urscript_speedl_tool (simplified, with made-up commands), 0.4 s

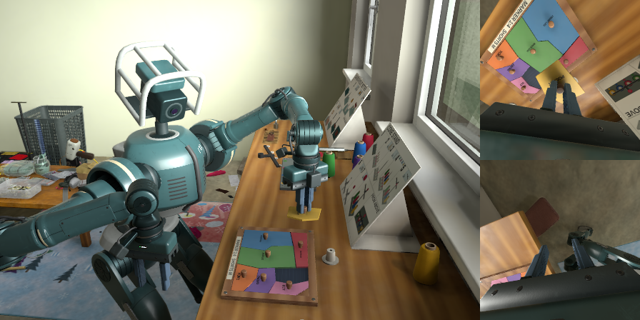R -201 573 722, 0 100 0, -97 0 24, 46. L 159 517 947, 0 100 0, 88 0 47, 13. Base. Camera 676, -1 37 93, 100 2 0

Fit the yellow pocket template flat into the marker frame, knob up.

right: speedl(in_tool([0.000, 0.000, 0.000, 0.00, 0.00, 0.00]), a=5)
right: rq_move(148)
left: speedl(in_tool([-0.119, -0.143, 0.122, 0.02, -0.01, -0.27]), a=5)
left: rq_move(255)
set_base([0.000, 0.000, 0.000])
